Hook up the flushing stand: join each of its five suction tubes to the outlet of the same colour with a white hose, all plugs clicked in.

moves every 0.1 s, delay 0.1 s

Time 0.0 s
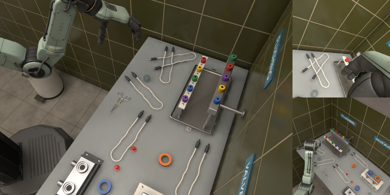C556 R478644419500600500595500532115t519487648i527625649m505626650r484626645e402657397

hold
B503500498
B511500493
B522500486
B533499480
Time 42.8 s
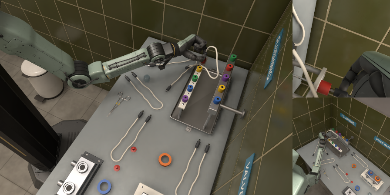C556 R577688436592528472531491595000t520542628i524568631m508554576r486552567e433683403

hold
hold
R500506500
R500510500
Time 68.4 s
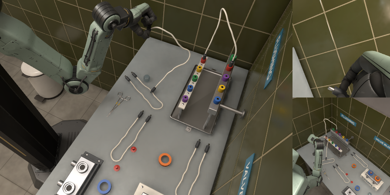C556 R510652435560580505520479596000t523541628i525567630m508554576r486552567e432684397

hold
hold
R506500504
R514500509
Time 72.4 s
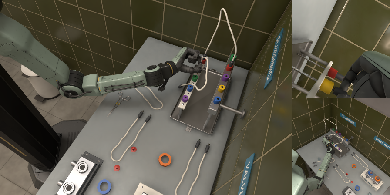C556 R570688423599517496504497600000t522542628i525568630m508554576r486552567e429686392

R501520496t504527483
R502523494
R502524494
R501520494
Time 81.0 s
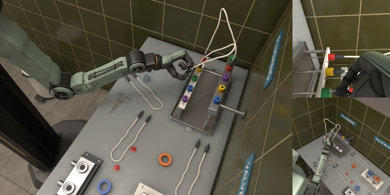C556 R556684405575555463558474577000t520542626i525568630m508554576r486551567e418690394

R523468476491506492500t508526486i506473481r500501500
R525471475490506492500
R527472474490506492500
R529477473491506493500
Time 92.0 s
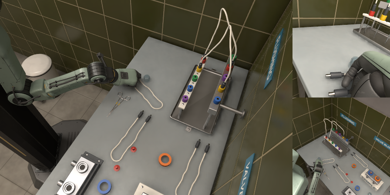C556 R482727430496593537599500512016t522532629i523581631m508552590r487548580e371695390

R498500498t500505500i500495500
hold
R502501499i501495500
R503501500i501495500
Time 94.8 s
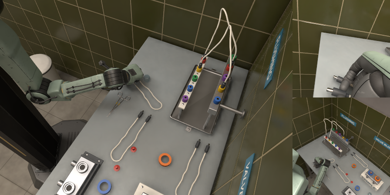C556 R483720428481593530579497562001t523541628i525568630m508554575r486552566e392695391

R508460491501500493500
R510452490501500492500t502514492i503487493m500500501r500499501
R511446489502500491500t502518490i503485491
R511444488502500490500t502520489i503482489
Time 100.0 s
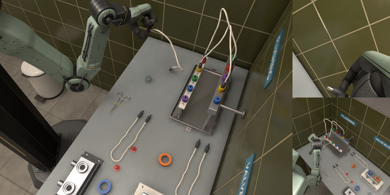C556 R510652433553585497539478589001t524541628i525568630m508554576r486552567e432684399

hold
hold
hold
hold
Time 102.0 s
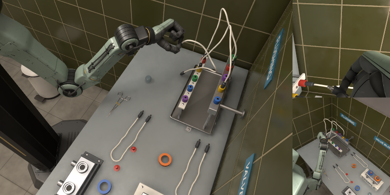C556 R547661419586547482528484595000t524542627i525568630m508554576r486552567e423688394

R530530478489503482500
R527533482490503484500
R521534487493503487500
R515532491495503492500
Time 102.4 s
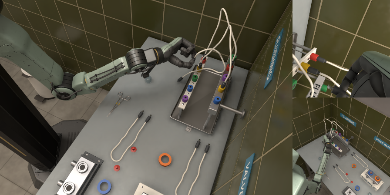C556 R560673410594522474529491595000t524542627i525568630m508554576r486552567e418690393

R508527496497502496500
R503520499
R500511500t502525485i505476483
Rt502521488i505479487m500500498r500500499
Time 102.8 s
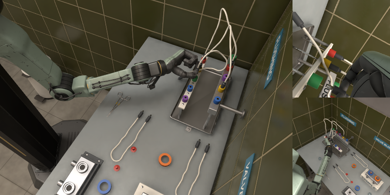C556 R563683408594516471531493595000t524542627i525568630m508554576r486552567e417690393

Rt501518490i504482489m500501497r500501497
Rt501514493i503486492
Rt500511494i502488493r500500499
R500500500m500499501r500500501
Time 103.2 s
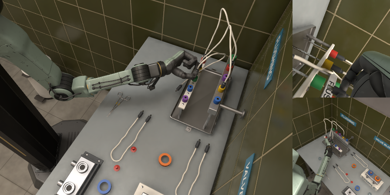C556 R563683408594516471531493595001t524541628i525568630m508555573r486553565e417690393

hold
hold
hold
Rm500500501r500499501
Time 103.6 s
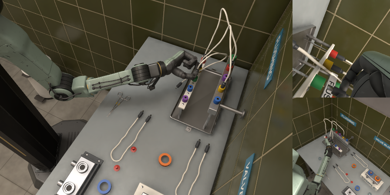C556 R563683408594516471531493595001t523541627i524568630m508554574r486553566e417690393

hold
hold
hold
hold
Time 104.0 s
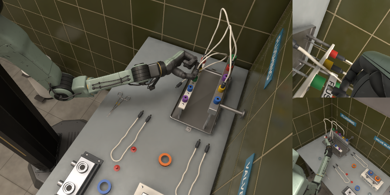C556 R563683408594516471531493595001t523541627i524568630m508554575r486552567e417690393

hold
hold
R500503500502500499500
R500505500
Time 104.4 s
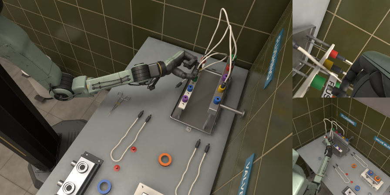C556 R563684408594516471530492595001t523541627i525568630m508554575r486552567e417691393

R500505500501500499500
R500503500
R500505500
R500506500
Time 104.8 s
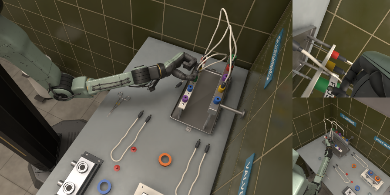C556 R563686408595515471530491595001t523541627i525568630m508554575r486552567e416691393

R500504500
Rt501513494i503487492m500500501
Rt502516492i503484490
Rt502519490i504481488
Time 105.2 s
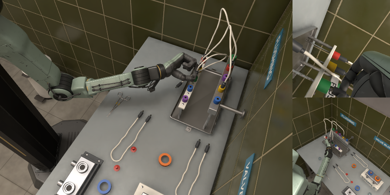C556 R563686408595515471530490595001t523541627i527568630m508554576r486552567e416691393

Rt503522488i503479486
Rt503525485i503477483
Rt504527483i505475481
Ri506475481
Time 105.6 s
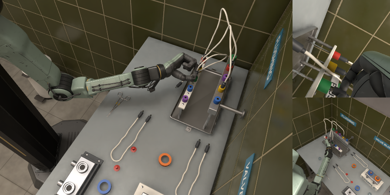C556 R563687408595515471530490595000t523542627i525568630m508554576r486552567e416691393

hold
R500505500
R500508500
R500512500
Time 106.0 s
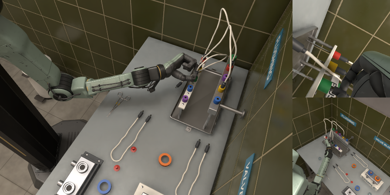C556 R563687408595515471530490595000t522542627i525568630m508554576r486552567e416691393

R501513499
R500516498
R500518496
R500521495
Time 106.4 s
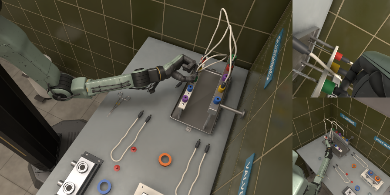C556 R563690408595514471530490595000t520543627i524569630m508554576r486552567e415691392

R500520495
R499520495
R500518494
hold
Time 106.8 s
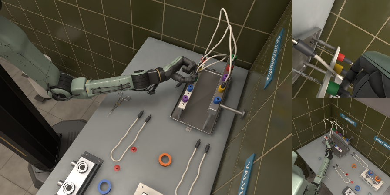C556 R563691408595514471530489595000t517545626i524570630m508554576r486552567e415691392

hold
R501508499t508520488i506475484
R501500502t503509496i502488495
R501499502t499500500i500499500
R501500501t499500499i500501500
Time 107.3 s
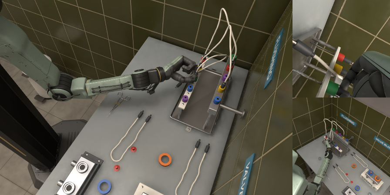C556 R563690408594516471531490595000t518544626i524570631m508554576r486552567e415691392

hold
Rt500500499i500501499
R501499501t501499500i500502500
Rt501494501i499506500m500499503r500499502
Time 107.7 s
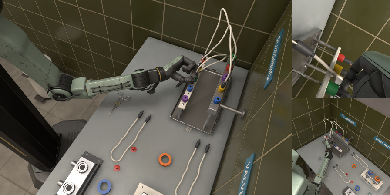C556 R563690408595515471531491595002t517542626i524572630m508554576r486552567e415691392

Rt503493502i499506500m500498508r500499506
Rt505493502i500503500m500498509r500499507
R498500500t504497501i500501500m500499508r500499507
R492500502t502499501m500500506r500499506
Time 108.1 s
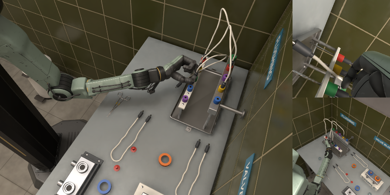C556 R563690408595515471530491595011t521534628i524577631m508552584r487550573e415691393

R484499504t500498501i499503500r500498505
R474498507501499501500t500497500m500501502r500499503
R467500507501497503500
R462508504501494508500i500501500
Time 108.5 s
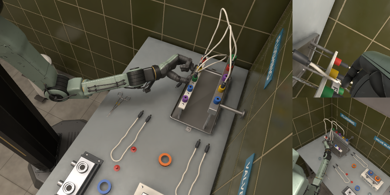C556 R554690411595517473529490595015t522532629i523580631m508552589r487548579e406693393

R460514500502492512500
R462515499503492513500
R466514500502492512500
R474511500501494510500
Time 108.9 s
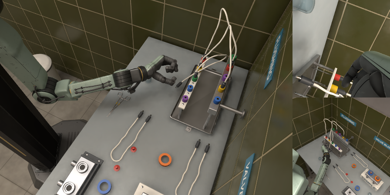C556 R537696412593533484520491598016t522531628i523581631m508553589r487549579e395695391

R483507500501496507500
R492504500
hold
hold
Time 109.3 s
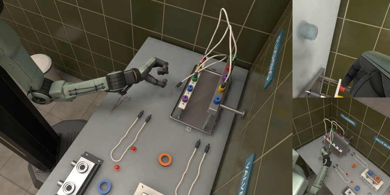C556 R531699412591540489516492598016t522531628i523581631m508553589r487549579e393695391

R504498501499500504500
R508496501497500507500
R515500501494500512500
R521507503491500517500
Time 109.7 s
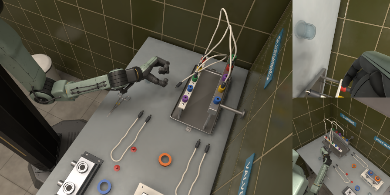C556 R533698412588546488516496599016t522531628i523581631m508553589r487549579e401694391

R525507504489502521500
R525504505489503523500
R523499506489504522500
R519498506489504520500
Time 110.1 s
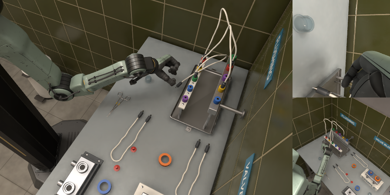C556 R543702414569568476517517597016t522531628i523581631m508553589r487549579e426687394

R514502504492503514500
R508507501496502508500
R503506500
R501502500500500501500
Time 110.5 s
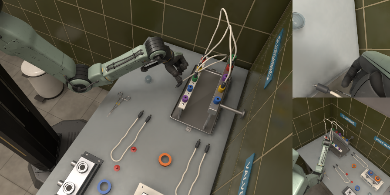C556 R548704415554577466516530594016t522531628i523581631m508553589r487549579e437681397

hold
hold
R497508500
R494516500
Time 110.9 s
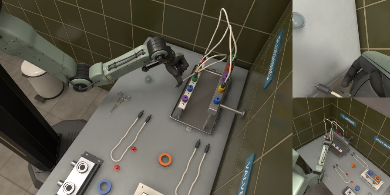C556 R548704415554577466516530594016t522531628i523581631m508553589r487549579e437681397

R496521498499499500500
R501522497499498500500
R504520496
R506515495
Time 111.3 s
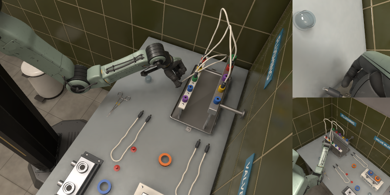C556 R547713414554577466515531594016t522531628i523581631m508553589r487549579e434683396

R504508497
hold
hold
Rt500501501i500498500
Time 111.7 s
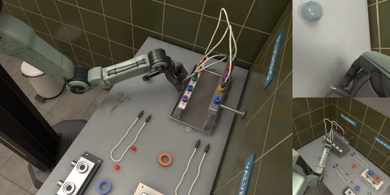C556 R548716413554577466515531594016t522531628i523581631m508553589r487549579e434683396

Rt500504501i500495500
Rt500505500
Ri501495500
Ri501495500
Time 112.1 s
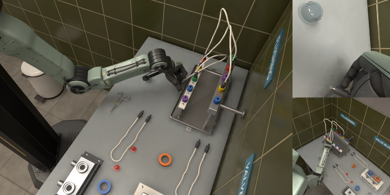C556 R548716413554577466514531594010t522535629i523576631m508553589r487549579e434683396

Rt500502500i501495500
Rt500502500i500495500
Rt500503500i500495500
Rt500503500i500495500
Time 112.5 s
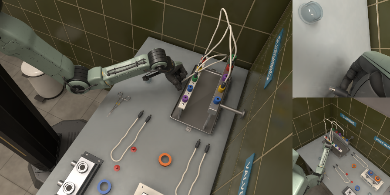C556 R548716413554577466514531594004t522538629i524570631m508553589r487549579e434683396

Rt500503498i501495497
Rt502515492i503485490m500500497r500500497
Rt504526484i506477482m500500496r500500496
Rt504528483i506475481m500500496
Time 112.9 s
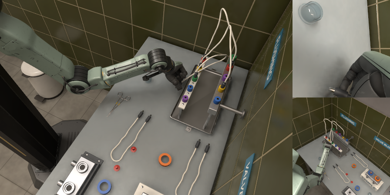C556 R548716413554577466515531594001t522540627i525567630m508553587r487549578e434683396

Rt504528484i506474482m500500496r500500497
Rm500500496r500500497
Rm500500496r500500497
Rm500500496r500501497
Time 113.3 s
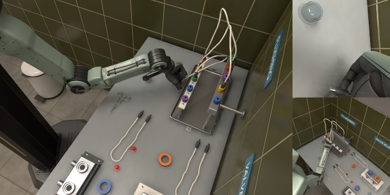C556 R548716413554577466515531594000t521541627i525567630m508553582r487549573e434683396

R500498500
R500493500m500500497r500501497
R500485501
R501475502m500501497r500501497
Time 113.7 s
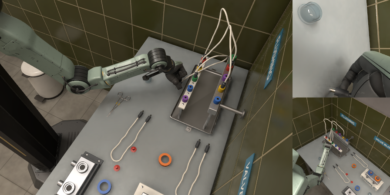C556 R548714413555577466515531594000t521541627i525567630m508553578r487550570e435682396

R504467504500501500500
R510461510501503496500
R515459517501506490500
R518461525501509486500
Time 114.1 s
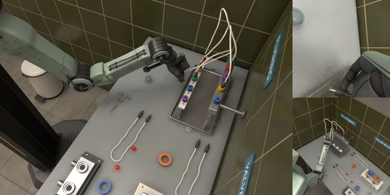C556 R551699416557574465519529594000t521541627i525567630m508554576r487551568e439679399

R519465531501510485500
R518466534502510484500
R517465535502509483500
R516464533502509483500
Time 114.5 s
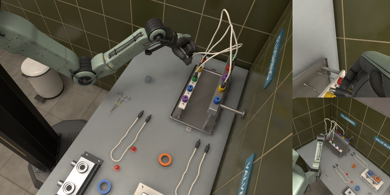C556 R560683429566562457539521590000t521541627i525567630m508554576r487551568e440678407

R516463531503509483500
R519462527503509482500
R524462520503509481500
R532469506503509482500
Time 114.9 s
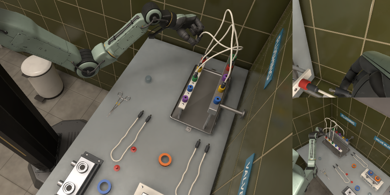C556 R568665441573545449555505584000t521541627i525567630m508554576r487551568e443674416

R539478492503508483500
R542492479502505486500
R541505471501503490500
R539513467
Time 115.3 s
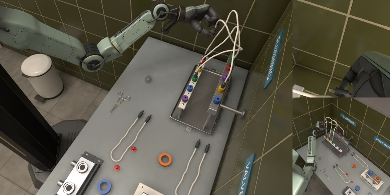C556 R585657437576531443563488577000t521542627i525567630m508554576r487551568e450669415

R536518468t505528483i506472480r500501500
R531518472
R525517477
R518514483501500500500
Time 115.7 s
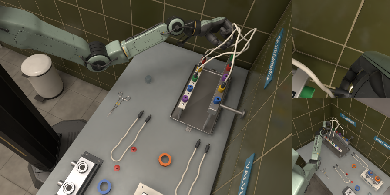C556 R600664425576529442563486577000t520542627i525567630m508554576r487552568e457663411

R512510488
R506505493
hold
hold
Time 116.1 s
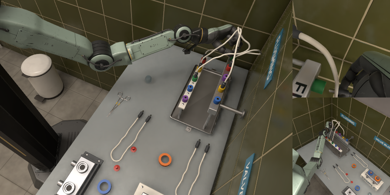C556 R604667421576529442563486576000t520542627i525567630m508554576r486552568e459661409

hold
hold
hold
R500501499
hold
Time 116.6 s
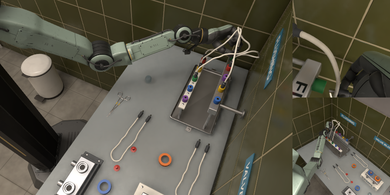C556 R604667421576529442563486576000t520542627i525567630m508554576r486552568e459661409

R500500499
hold
R500500499
hold
R500502500505500500500
R500504500510500500500
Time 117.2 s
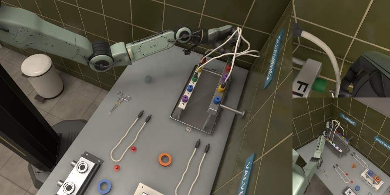C556 R604667421576530443563485576000t520542627i525567630m508554576r486552568e459662409

R500504500508500500500
R500503500
R500504500
R499506500
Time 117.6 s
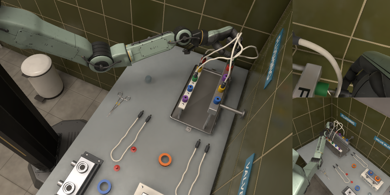C556 R604669421576535445563478574000t520542627i525568630m508554576r487552568e459662409

R499505500
hold
R500503499
hold
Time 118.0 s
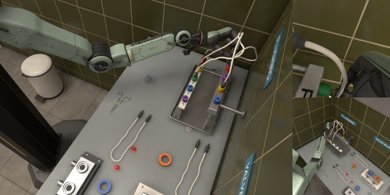C556 R604670421577534445563478574000t519542627i525568630m508554576r487552568e459662409

hold
R500506499
R500510498
R500513497
